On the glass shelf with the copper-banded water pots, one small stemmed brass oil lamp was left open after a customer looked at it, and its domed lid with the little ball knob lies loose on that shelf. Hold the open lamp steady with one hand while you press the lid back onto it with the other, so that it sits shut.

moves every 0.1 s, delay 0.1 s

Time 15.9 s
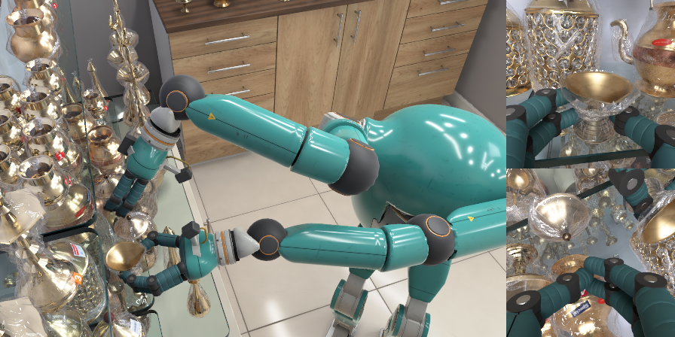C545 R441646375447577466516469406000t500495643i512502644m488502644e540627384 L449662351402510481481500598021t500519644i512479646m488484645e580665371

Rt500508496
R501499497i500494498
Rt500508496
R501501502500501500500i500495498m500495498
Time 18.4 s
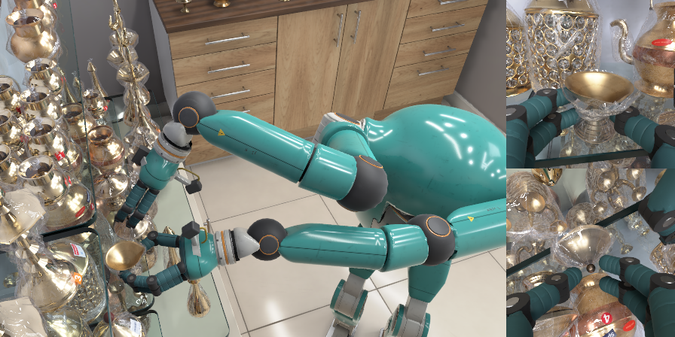C545 R444658379443578473503470405016t500483645i512516647m488516646e545636378 L449662351402510481481500598021t500520645i512480646m488484645e580665371

Rt500505500i500494500
Rt500506500i500494500m500495500
Rt500505500i500494500m500495500
Rt500505500i500494499m500496500
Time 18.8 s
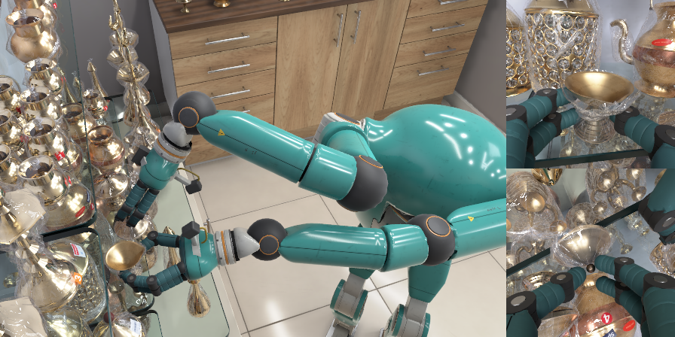C545 R444658379443578473504470405006t500488646i512511647m488512646e545636378 L449662351402510481481500598021t500520645i512480646m488484645e580665371

Rt500505500i500494499m500495500
Rt500500499i500499499m500495500
Rt500502499i500497499m500499500
Rt500505498i500495498m500499499
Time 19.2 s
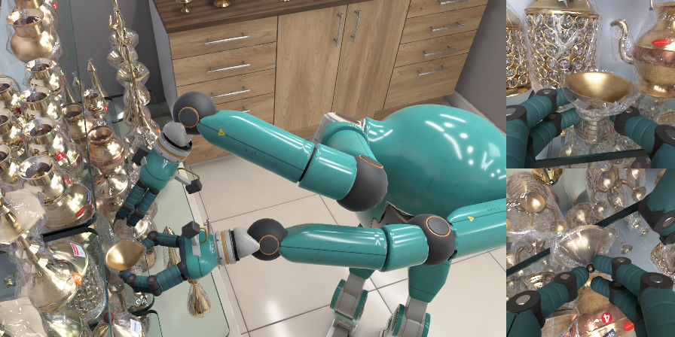C545 R444658379443578473504470405001t500489646i512510647m488506647e545636378 L449662351402510481481500598021t500520645i512480646m488484645e580665371

Rt500509497i500493497m500498498
hold
Rt500507497i500492497m500498499
Rt500505498
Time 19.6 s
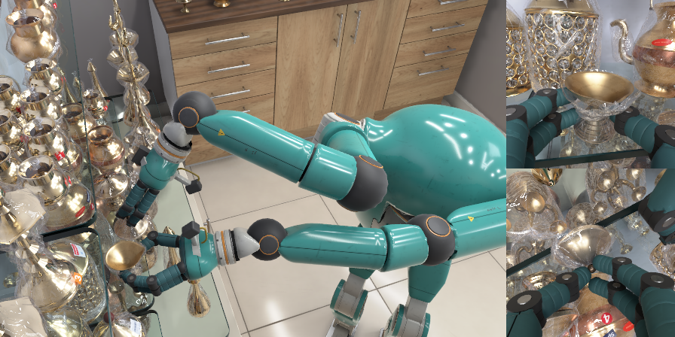C545 R444658379443578473504470405000t500492645i512510647m488505645e545636378 L449662351402510481481500598021t500520645i512480646m488484645e580665371

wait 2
R499500498
R497500496
R496500495
R496499494
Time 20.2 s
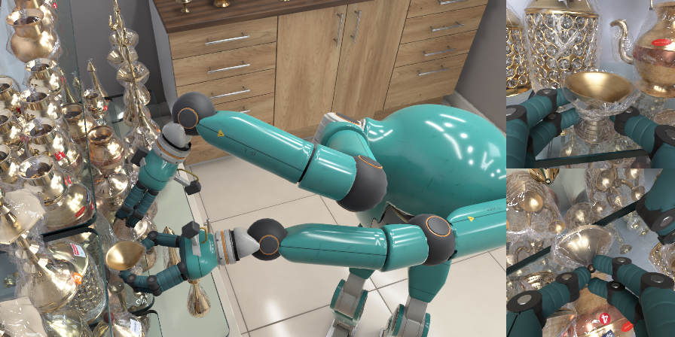C545 R444658379443578473504470405000t500492645i512510647m488504645e545636378 L449662351402510481481500598021t500520645i512480646m488484645e580665371

R496499494
R496498494
R496498494
R497497495
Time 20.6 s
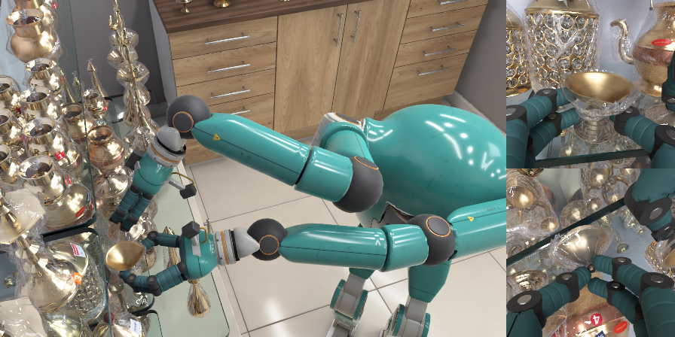C545 R442657376443578473503470405000t500492645i512510647m488504645e543637378 L449662351402510481481500598021t500520645i512480646m488484645e580665371

hold
hold
hold
R500496500500499500500
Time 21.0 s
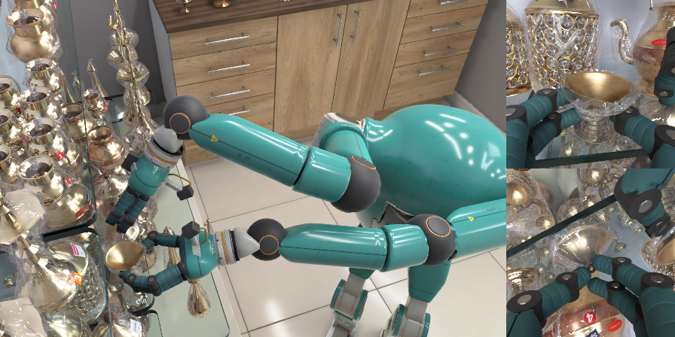C545 R441657375443578473503470405000t500492645i512510647m488504645e543637378 L449662351402510481481500598021t500520645i512480646m488484645e580665371

R500492499500497500500
R500488499500495500500
R500485500500494500500e497486508
R500480499500492500500e496482511
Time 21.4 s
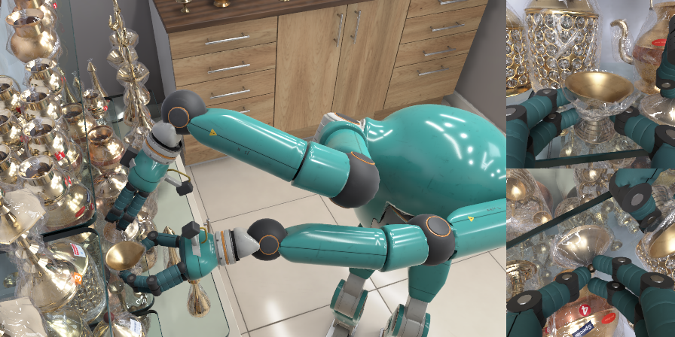C545 R441654374445578471507470405000t500492645i512510647m488504645e542634380 L449662351402510481481500598021t500520645i512480646m488484645e580665371

R501478497500491500500
R502479493500490500500
R504483487500490500500
R506490481499490500500
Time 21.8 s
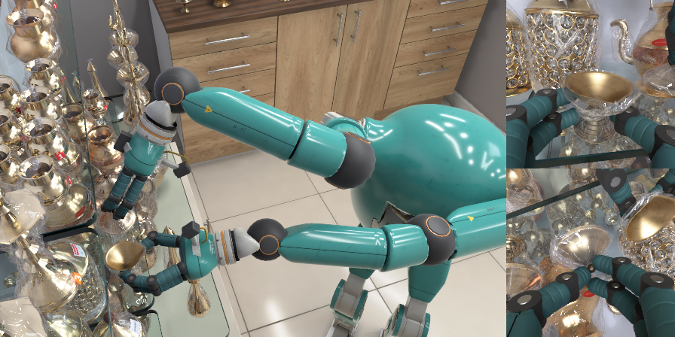C545 R442645373449578464520470407000t500492645i512510647m488504645e539627384 L449662351402510481481500598021t500520645i512480646m488484645e580665371

R507497478499490500500
R507500477500490501500
R507501477500491500500
R507501480500492500500
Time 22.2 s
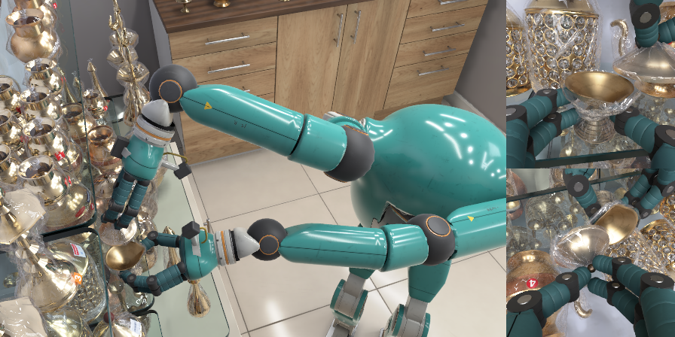C545 R445642363455578456534470411000t500492645i512510647m488504645e539626386 L449662351402510481481500598021t500520645i512480646m488484645e580665371

R505501485500493500500
R504501488500494500500
R502500491499496500500
R501500496
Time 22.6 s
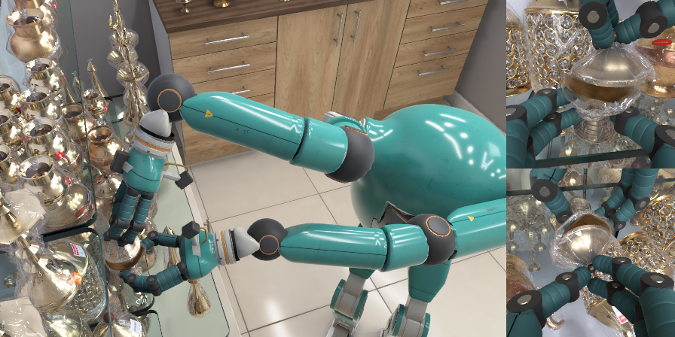C545 R447643356460578452543470415000t500492645i512510647m488504645e539626385 L449662351402510481481500598021t500520645i512480646m488484645e580665371

hold
hold
hold
R500500500i500491496
R500502499
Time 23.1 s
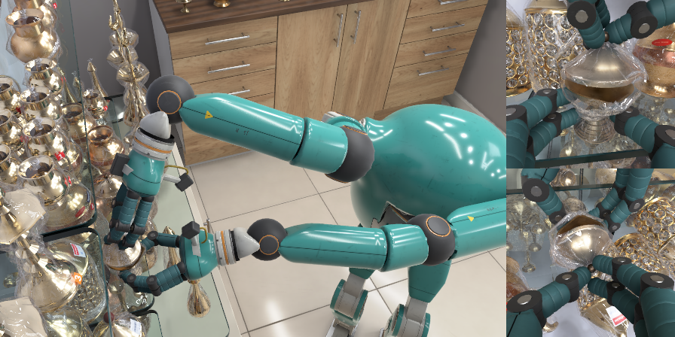C545 R448643355460577451545469416000t500492645i512510647m488504645e539626385 L449662351402510481481500598021t500520645i512480646m488484645e580665371

R500503499
R500503499501500500500
R500503499
R500503499
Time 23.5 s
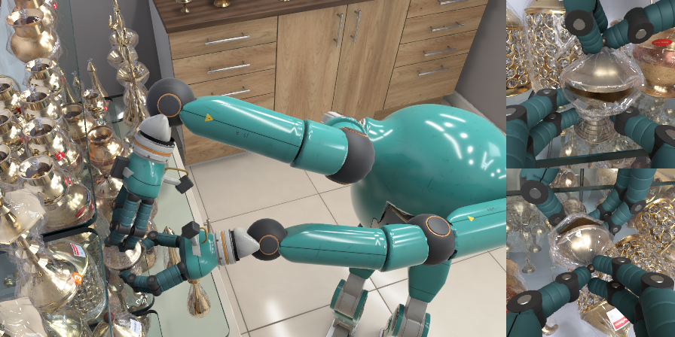C545 R448644355460578451545470416000t500492646i512510647m488504645e539626385 L449662351402510481481500598021t500520645i512480646m488484645e580665371

R500504500
R500504500
R500504500
R500505500
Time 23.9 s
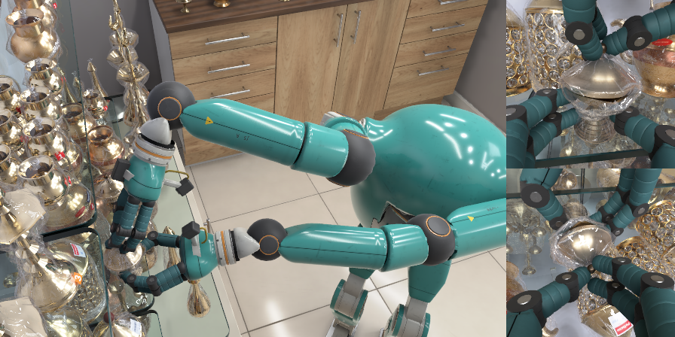C545 R448645355460578451545470416000t500492646i512510647m488504645e540627384 L449662351402510481481500598021t500520645i512480646m488484645e580665371

R500506500
R499506499
R499507499
R499500500500500500500 L499500500500500500500
hold
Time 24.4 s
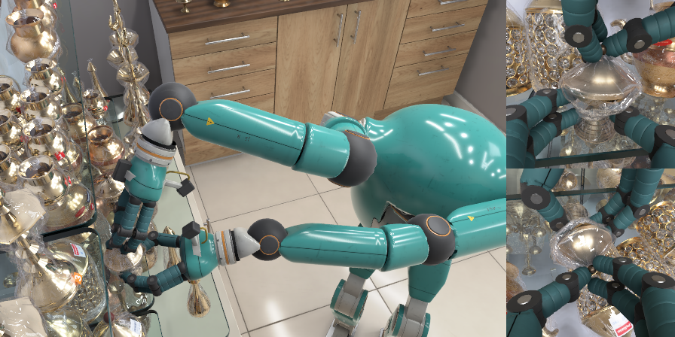C545 R448645355460577451545470416000t500492645i512510647m488504645e540627384 L449662351402510481481500598021t500520645i512480646m488484645e580665371

hold
hold
hold
R500501499
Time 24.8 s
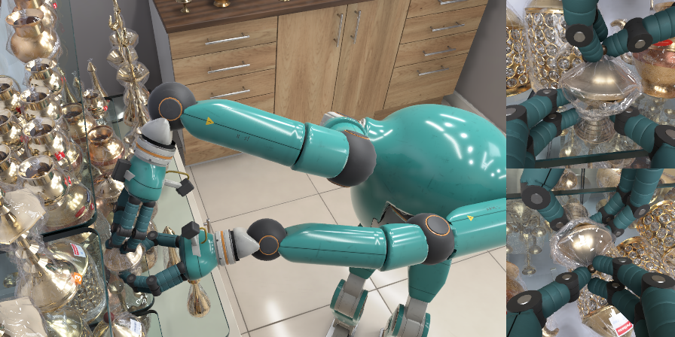C545 R448645355460577451545470416000t500492645i512510647m488504645e540627384 L449662351402510481481499598021t500520645i512480646m488484645e580665371

R500501499500500499500t500503499i500493498 Lt500491497i500509497m500504499
Rt500501499i500498499 Lt500497499i500503499m500501500
Rt500499500i500501500m500501500 Lt500501500i500499500m500499500
Rt500498500i500502500m500503500 Lt500502500i500498500m500498500
Rt500497500i500503500m500504500 Lt500503500i500497500m500497500
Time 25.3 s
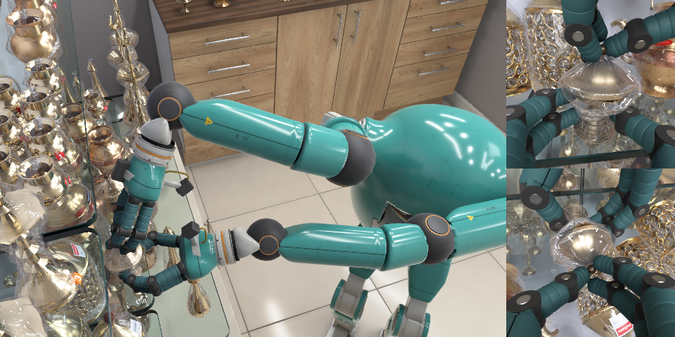C545 R448645355460578451544469416000t500491645i512511647m488504645e540627384 L449662351402510481481500598023t500521645i512479646m488483646e580665371

Rt500495500i500504500m500505500 Lt500504500i500496500m500496500
Rt500486500i500511500m500513501 Lt500513500i500488500m500486501
Rt500485500i500508500m500512502 Lt500512500m500485501
Rt500486500m500510502 Lt500509500
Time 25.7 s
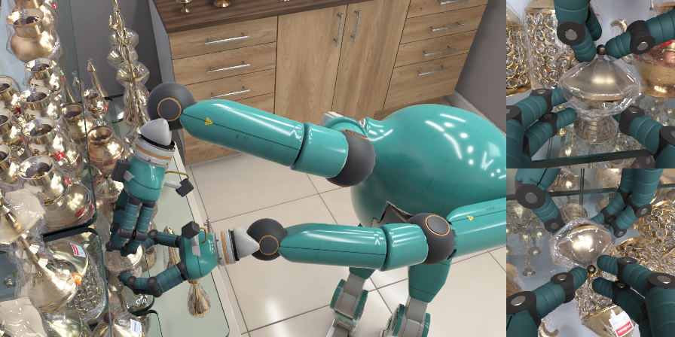C545 R448645354460578451544469416010t500486645i512516647m488511645e540627384 L449662351402510481481500598035t500527645i512473647m488477646e580665371

Rt500496500 Lm500494500
Rt500502500
hold
R500499500t500497500i500506500m500507500 L502501500t500504500i500496500m500495500
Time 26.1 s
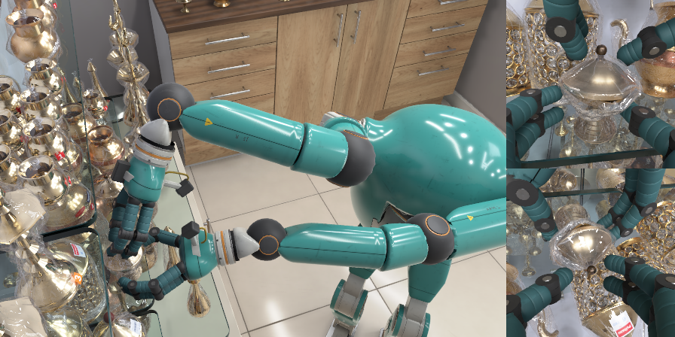C545 R448646354461578451544469416028t500475645i512521647m488520647e540627384 L449662351402510481481500598053t500536645i512465647m488466646e580665371

R502496502t500494500i500507500m500508500 L508501502t500506500i500494500m500493500
R504493504t500495500 L517500503e516503463
R506490507 L527498504500501499500m500497500e523504456
R507488509 L534497504t500502500e527506456
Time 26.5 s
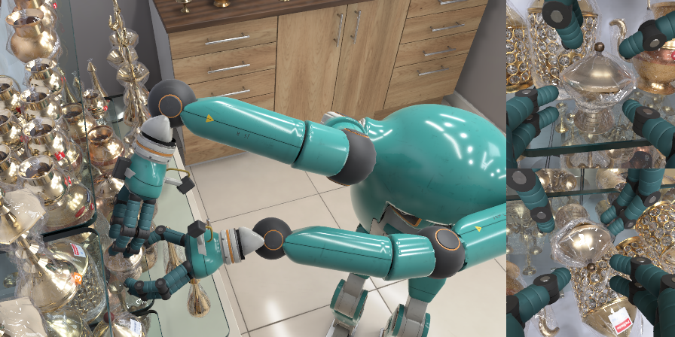C545 R448644355461578451544469416038t500472645i512527647m488527647e540626385 L453662352402510481480500598063t500540645i512461647m488460646e584666362

R510488513e504501499 L538494503i500499500e528506460
R515488518e507502498 L541492502e529504464
R519489522 L539492500e527501470
R521491524 L531493500e521500479
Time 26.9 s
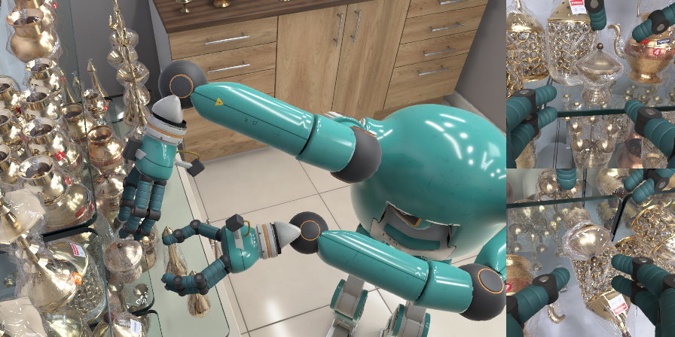C545 R453639361460578451544469416040t500471645i512528647m488528647e543625385 L469659353402510481481500598065t500542645i512460646m488460646e596669344

R520493524 L519495501e513498488
R516496520 L508499501
R512497515
R509497511
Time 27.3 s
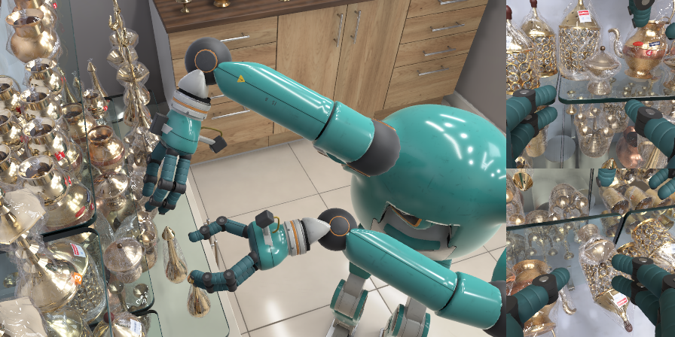C545 R461636371460577450545469416040t500471645i512528647m488528647e550623387 L479657353402510481481500598065t500542645i512459646m488460646e603669338

R506498508
hold
R501501500
hold
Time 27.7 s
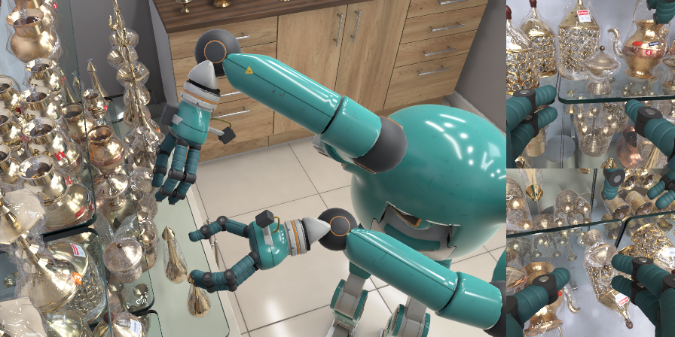C545 R464635374460577451545469416040t500471645i512528647m488528647e552622387 L478656353402510481481500598065t500542645i512459646m488460646e603668338

R500500500
hold
hold
hold
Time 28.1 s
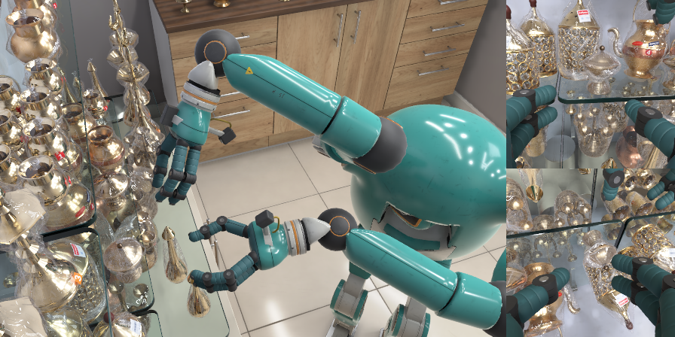C545 R464635374460577451545469416040t500471645i512528647m488528647e552622387 L478656353402510481481500598065t500542645i512459646m488460646e603668338

hold
hold
hold
hold
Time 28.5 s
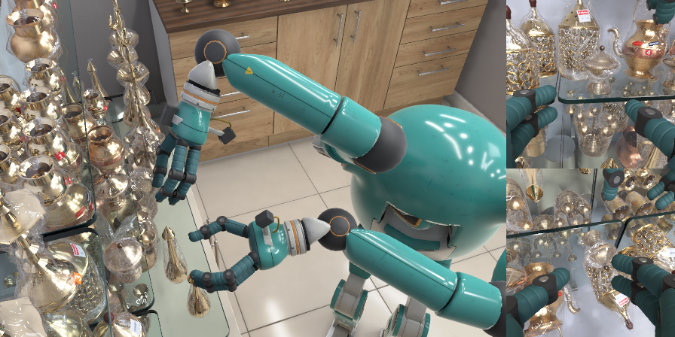C545 R464635374460578451545469416040t500471645i512528647m488528647e552622387 L478657353402510481481500598065t500542645i512459646m488460646e603668338

done
